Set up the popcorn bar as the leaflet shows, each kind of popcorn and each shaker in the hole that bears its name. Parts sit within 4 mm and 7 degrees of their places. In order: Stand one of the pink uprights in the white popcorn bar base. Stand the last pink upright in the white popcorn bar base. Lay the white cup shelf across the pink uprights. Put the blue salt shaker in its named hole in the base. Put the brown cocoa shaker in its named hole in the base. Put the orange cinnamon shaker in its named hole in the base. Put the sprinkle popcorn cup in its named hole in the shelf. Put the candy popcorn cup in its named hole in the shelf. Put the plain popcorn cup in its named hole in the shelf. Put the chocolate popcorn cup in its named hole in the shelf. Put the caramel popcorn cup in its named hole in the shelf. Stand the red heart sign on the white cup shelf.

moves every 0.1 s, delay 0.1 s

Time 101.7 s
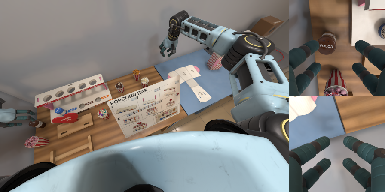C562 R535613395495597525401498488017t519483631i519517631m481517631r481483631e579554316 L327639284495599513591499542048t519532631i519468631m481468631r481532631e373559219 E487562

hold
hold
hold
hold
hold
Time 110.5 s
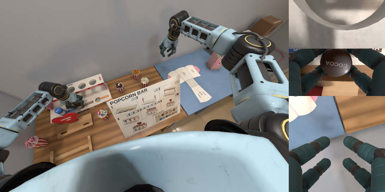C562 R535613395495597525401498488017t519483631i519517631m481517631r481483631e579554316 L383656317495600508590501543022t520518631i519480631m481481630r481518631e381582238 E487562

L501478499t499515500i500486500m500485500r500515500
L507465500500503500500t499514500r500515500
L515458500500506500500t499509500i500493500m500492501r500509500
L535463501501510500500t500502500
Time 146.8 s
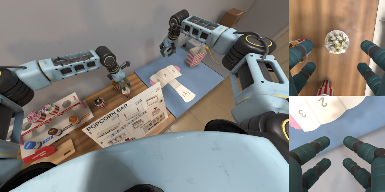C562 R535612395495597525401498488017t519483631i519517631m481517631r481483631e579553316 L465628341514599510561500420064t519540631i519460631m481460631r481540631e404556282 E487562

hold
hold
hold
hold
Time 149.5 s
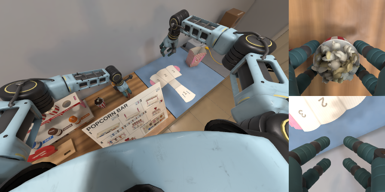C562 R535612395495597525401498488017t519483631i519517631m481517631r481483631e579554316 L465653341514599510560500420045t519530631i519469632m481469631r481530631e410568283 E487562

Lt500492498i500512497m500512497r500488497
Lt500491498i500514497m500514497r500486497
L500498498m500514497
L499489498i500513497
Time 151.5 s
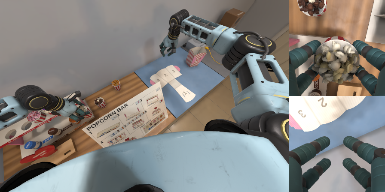C562 R535612395495597525401498488017t519483631i519517631m481517631r481483631e579553316 L408627290513598513570500428042t519529631i519471631m481470631r481529631e373552215 E487562

L425486461499496501500e517500440
L423486464e517502450
L423486467499497501500e515503462
L422487470499496500500e511503476
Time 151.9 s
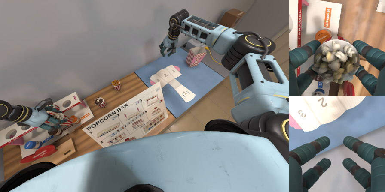C562 R535612396495597525401498488017t519483631i519517631m481517631r481483631e579554317 L387623280512598513572500431042t519529631i519471631m481470631r481529631e376552200 E487562

L420487473499496501500e507501485
L419486477499496501500e502501496
L418486479499496501500e498500504
L418485481e494500513
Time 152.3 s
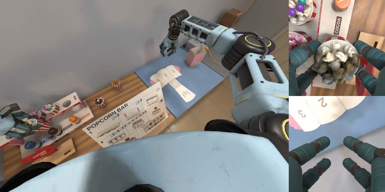C562 R535612396495597525401498488017t519483631i519517631m481517631r481483631e579554317 L359618272512599512575500434042t519529631i519471631m481470631r481529631e379553194 E487562

L419486483500496501500
L422488485
L427492487500497501500
L441501490500497502500
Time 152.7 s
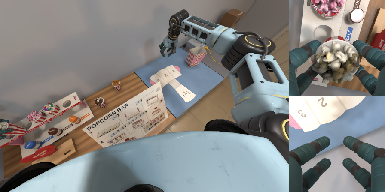C562 R535612396495597525401498488017t519483631i519517631m481517631r481483631e579554317 L336615267512598513577499436042t519529631i519471631m481470631r481529631e377553198 E487562

L457509492
L475510495
L488507496
hold
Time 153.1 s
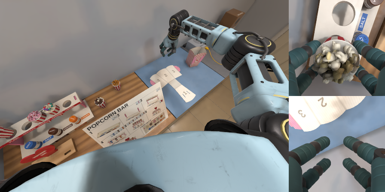C562 R536612396495597525401498488017t519483631i519517631m481517631r481483631e579554316 L323618265511599513578500438042t519529631i519471631m481470631r481529631e374552208 E487562

hold
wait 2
L501499500
hold
L502498500
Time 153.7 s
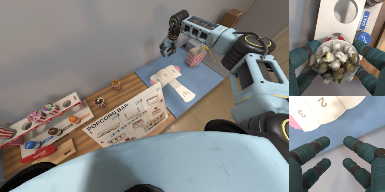C562 R535612396495597525401498488017t519483631i519517631m481517631r481483631e579554316 L322618265510599513579500438042t519529631i519471631m481470631r481529631e374552208 E487562

L503498501
hold
L503499500
hold
hold
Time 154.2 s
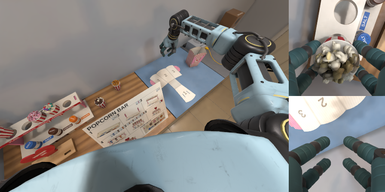C562 R535612396495597525401498488017t519483631i519517631m481517631r481483631e579554316 L322618265510599513579500438042t519529631i519471631m481470631r481529631e374552208 E487562

hold
L501500498500499500500
L501502498499499500500
L501509498
L501517499
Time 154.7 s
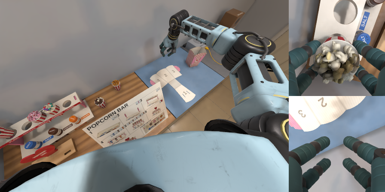C562 R535612396495597525401498488017t519483631i519517631m481517631r481483631e579554316 L322619265510599512579500439042t519529631i519471631m481470631r481529631e374552208 E487562

L501524499
L501527498
L501526498
L501522499
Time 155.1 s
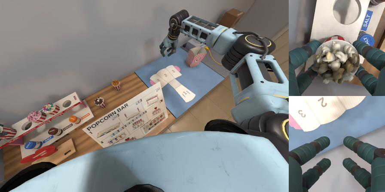C562 R535612396495597525401498488017t519483631i519517631m481517631r481483631e579554316 L322626265510599512579499439042t519529631i519471631m481470631r481529631e374552210 E487562

L501517499
L501512499
hold
hold
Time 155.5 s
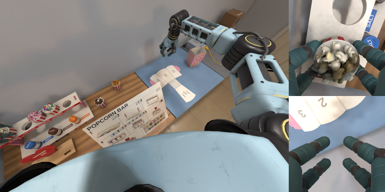C562 R535612396495597525401498488017t519483631i519517631m481517631r481483631e579554316 L322632265510599512579499439042t519529631i519471631m481470631r481529631e373553212 E487562

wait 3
Lt499494499i500509498m500510498r500490498
L501499500t500498500i500503500m500503500r500497500
L501498500t500501500i500499500m500499500r500501500
L501496500t500503500i500497500m500497500r500503500
L501488499t500505500i500495500m500495500r500505500
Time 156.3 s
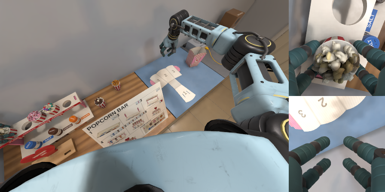C562 R535612396495597525401498488017t519483631i519517631m481517631r481483631e579554316 L322632265510599512579500439046t519531631i519469631m481468631r481531631e373553212 E487562

L502477499t500511500i500490500m500490500r500511500
L503463499t500509500i500492500m500492500r500509500
L506453502t500505500m500495500r500505500
L522454510i500498500m500499500
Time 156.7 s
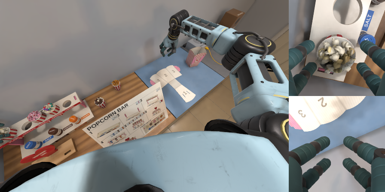C562 R536612396495597525401498488017t519483631i519517631m481517631r481483631e579554316 L323623265510599512579500439064t519540631i519461631m481460631r481540631e374552209 E487562

L540463521e505500484
L557478530e505503487
L567490535500500499500
L572498538
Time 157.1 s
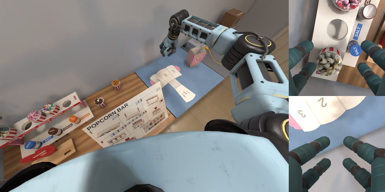C562 R535612396495597525401498488017t519483631i519517631m481517631r481483631e579554317 L337614273509599512579500439064t519540631i519460631m481460631r481540631e375552204 E487562

L574502539
L575503539
L575503538
L576503538
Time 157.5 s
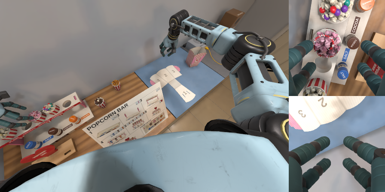C562 R535612396495597525401498488017t519483631i519517631m481517631r481483631e579554317 L357615285509599512579500439064t519540631i519460631m481460631r481540631e375552205 E487562

L576504538
L576504539502500498500
L575504539
L576504539
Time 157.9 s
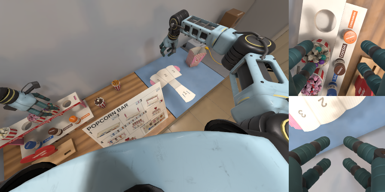C562 R535612396495597525401498488017t519483631i519517631m481517631r481483631e579554316 L379616297509599512579500439064t519540631i519460631m481460631r481540631e373551213 E487562

Re498500502 L575504538e499497556
L575506538e502496561
L573509537
L566519533
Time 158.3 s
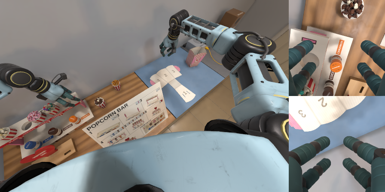C562 R535612395495597525401498488017t519483631i519517631m481517631r481483631e579553316 L405618312510599513579500439064t519540631i519460631m481460631r481540631e372550234 E487562

L557530528
L540537519
L526538511
L513528504
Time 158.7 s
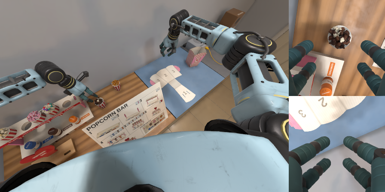C562 R535612395495597525401498488017t519483631i519517631m481517631r481483631e579553316 L419628319510599513579500439064t519540631i519460631m481460631r481540631e376553248 E487562

L506516500
hold
hold
L501501499
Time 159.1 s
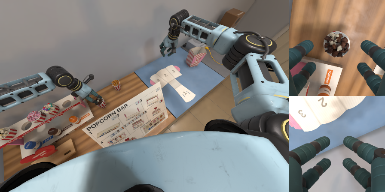C562 R535612395495597525401498488017t519483631i519517631m481517631r481483631e579553316 L421632320511599513579500439064t519540631i519460631m481460631r481540631e377554250 E487562

hold
hold
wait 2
L499500498
hold
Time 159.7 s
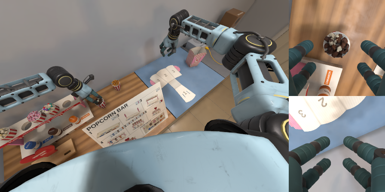C562 R535612395495597525401498488017t519483631i519517631m481517631r481483631e579553316 L421632320511599513579500439064t519540631i519460631m481460631r481540631e377554250 E487562

hold
hold
hold
L501512499
L501526499e504508508
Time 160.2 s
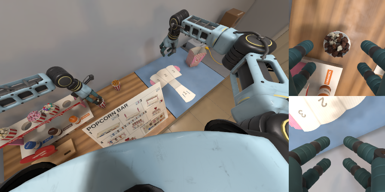C562 R535612395495597525401498488017t519483631i519517631m481517631r481483631e579553316 L421632319511598513579500439064t519540631i519460631m481460631r481540631e376554250 E487562

L501540499e506513511
L500547499e507515512
L501546499e508516513
L501540498e508514512
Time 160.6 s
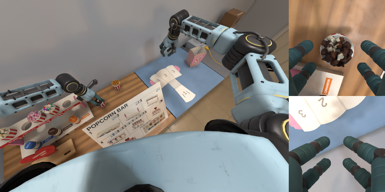C562 R535612395495597525401498488017t519483631i519517631m481517631r481483631e579553316 L421645320511599513579499439064t519540631i519460631m481460631r481540631e378558252 E487562

L501526498501501500500
hold
L500505499
hold
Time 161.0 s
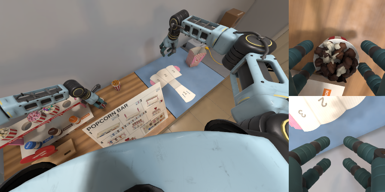C562 R535612395495597525401498488017t519483631i519517631m481517631r481483631e579553316 L421653319511598513579500438064t519540631i519460631m481460631r481540631e380561255 E487562

hold
hold
Lt500495500i500505500m500505500r500496500
hold
Lt500495500i500505500m500505500r500495500
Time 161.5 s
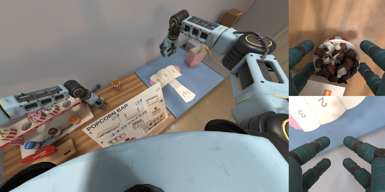C562 R535613395495597525401498488017t519483631i519517631m481517631r481483631e579553316 L421654319511598514579500438060t519538631i519462631m481462631r481538631e380561255 E487562

Lt500495500i500505500m500505500r500495500
Lt500495500i500505500m500505500r500495500
Lt500495500i500505500m500505500r500495500
Lt500495500i500505500m500505500r500495500
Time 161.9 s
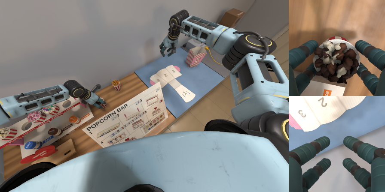C562 R535612395495597525401498488017t519483631i519517631m481517631r481483631e579553316 L421654319511598514579500438048t519532631i519467631m481467631r481533631e380561255 E487562

Lt500495500i500505500m500505500r500494500
Lt500498499i500503499m500504499r500496499
Lt500496499i500509498m500509498r500492498
Lt500492498i500514497m500514497r500487497
Li500514497m500514497r500486497
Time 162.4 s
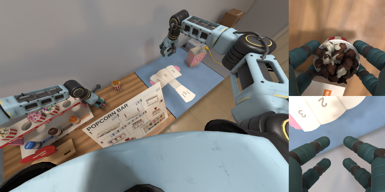C562 R535612395495597525401498488017t519483631i519517631m481517631r481483631e579553316 L421654319511598514579500438043t519529631i519470631m481470631r481530631e380561255 E487562

L500498499
L500490499
L499479498
L497465495
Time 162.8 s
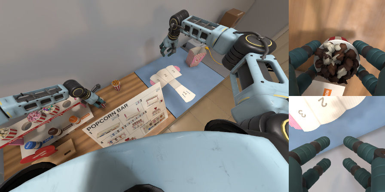C562 R535613395495597525401498488017t519483631i519517631m481517631r481483631e579553316 L421651319511598514579500438042t519529630i519471631m481470631r481530631e379560254 E487562

L493454491
L483446483
L474443475
L464446466
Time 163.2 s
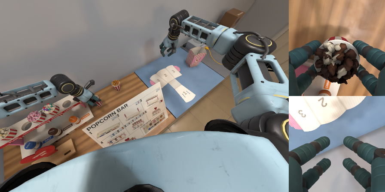C562 R535613395495597525401498488017t519483631i519517631m481517631r481483631e579553316 L418638316511598514579500438042t519529630i519471631m481470631r481530631e376556248 E487562

L456451459499500500500
L450458455
L446462455
L443466456
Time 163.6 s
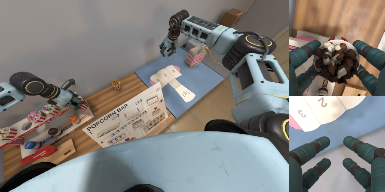C562 R535612395495597525401498488017t519483631i519517631m481517631r481483631e579553316 L404622304511598514579500438042t519529630i519471631m481470631r481530631e372552229 E487562

L440467457
L438467460e510502451
L436467463e511505460
L434468467
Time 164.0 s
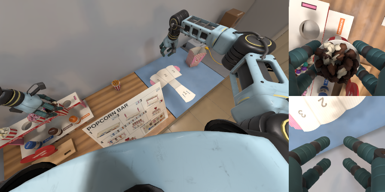C562 R535612396495597525401498488017t519483631i519517631m481517631r481483631e579553316 L385612292511598514579500438042t519529630i519471631m481470631r481530631e374551209 E487562

L433468470
L430471473499500501500
L428476476
L427488478
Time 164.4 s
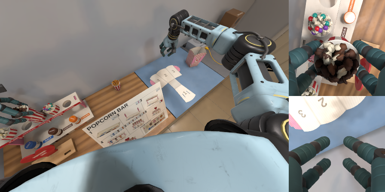C562 R535612396495597525401498488017t519483631i519517631m481517631r481483631e579553317 L363602283511598514579500438042t519529630i519471631m481470631r481530631e376552201 E487562

L429503481
L440523485499499501500
L455539489
L473545493
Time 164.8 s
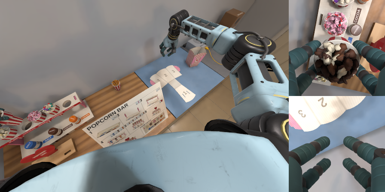C562 R535612396495597525401498488017t519483631i519517631m481517631r481483631e579553317 L340606277512598513579499439042t519529630i519471631m481470631r481530631e375551205 E487562

L486542495
L494529497
L498516497
L500506498500500501500
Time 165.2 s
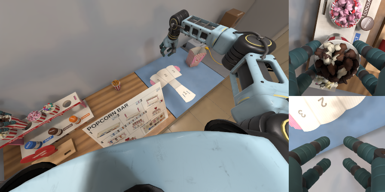C562 R536612396495597525401498488017t519483631i519517631m481517631r481483631e579553316 L337616276511599513579499439042t519529630i519471631m481470631r481530631e375551206 E487562

hold
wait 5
L502498499
hold
hold
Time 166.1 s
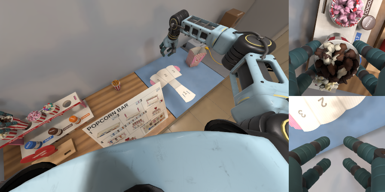C562 R535612396495597525401498488017t519483631i519517631m481517631r481483631e579553316 L337617276510599513579499439042t519529630i519471631m481470631r481530631e375551206 E487562

hold
L501501500
L501504500
L501511500
L501518500
L501525500
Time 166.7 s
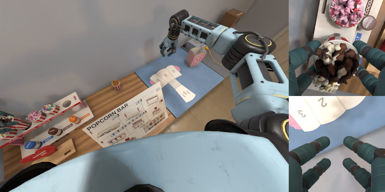C562 R535612396495597525401498488017t519483631i519517631m481517631r481483631e579553316 L337619276510599513579499439042t519529630i519471631m481470631r481530631e374551207 E487562

L501527500
L501526499
L501522499
L502517499
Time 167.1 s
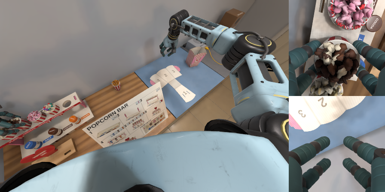C562 R535612396495597525401498488017t519483631i519517631m481517631r481483631e579553316 L336627276511599513579499439042t519529630i519471631m481470631r481530631e374552209 E487562

L502512499
hold
hold
L501500499
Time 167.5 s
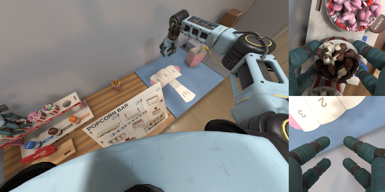C562 R535612396495597525401498488017t519483631i519517631m481517631r481483631e579553316 L337632276511599512579499439042t519529630i519471631m481470631r481530631e374552210 E487562

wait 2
Lt500496500i500506499m500507499r500493499
Lt500499500i500499500m500499500r500499500
L501498499t500502500i500498500m500498500r500502500
L501496499t500504500i500496500m500496500r500504500
L501487499t500510500i500491500m500491500r500510500
L502476500t500510500i500490500m500491500r500510500
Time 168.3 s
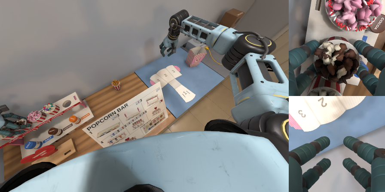C562 R535612396495597525401498488017t519483631i519517631m481517631r481483631e579553316 L336632276510599513579499439047t519531631i519468631m481468631r481532631e374552210 E487562

L502462500t499506500i500493500m500494500r500506500
L506452503i500497500r500502500e503500491
L521455514e502501495
L539466527
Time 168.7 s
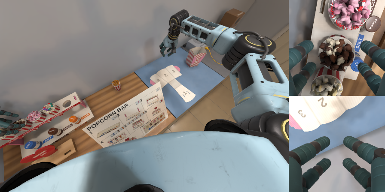C562 R535612396495597525401498488017t519483631i519517631m481517631r481483631e579553316 L337622276510599513579500439064t519540631i519460631m481460631r481540631e374551207 E487562

L554482539
L563494545
L567502548
L568505549
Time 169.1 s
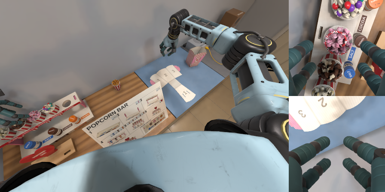C562 R535612396495597525401498488017t519483631i519517631m481517631r481483631e579553317 L351614287510599512579500439064t518540631i519460631m481460631r481540631e374551209 E487562

L568506549e495497539
L569507549e496496544
Re498498502 L569507549e499495550
L569507548501500499500e502496554
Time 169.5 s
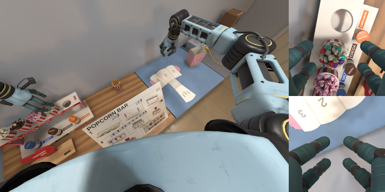C562 R535612396495597525401498488017t519483631i519517631m481517631r481483631e579553316 L372616303510599512579500439064t518540631i519460631m481460631r481540631e372551220 E487562

L568506549e506496558
L567506549e511497561
L567507549e516498564
L568507549
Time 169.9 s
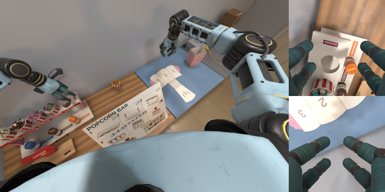C562 R535612395495597525401498488017t519483631i519517631m481517631r481483631e579553316 L393619319510599512579500439064t518540631i519460631m481460631r481540631e373550238 E487562

L568507549
L569507549
L568507549
L568508549e546506559
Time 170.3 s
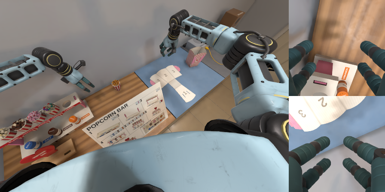C562 R535612395495597525401498488017t519483631i519517631m481517631r481483631e579553316 L414621335510599512579499439064t518540631i519460631m481460631r481540631e381550258 E487562

L564510546502500499500e549508554
L559515542e550510546
L545522532
L530526521
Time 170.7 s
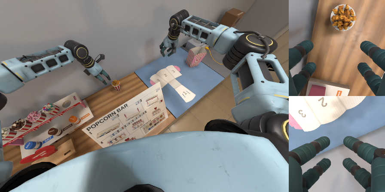C562 R535612395495597525401498488017t519483631i519517631m481517631r481483631e579553316 L434625350511599512579499439064t518540631i519460631m481460631r481540631e395552276 E487562

L516522511
hold
hold
hold
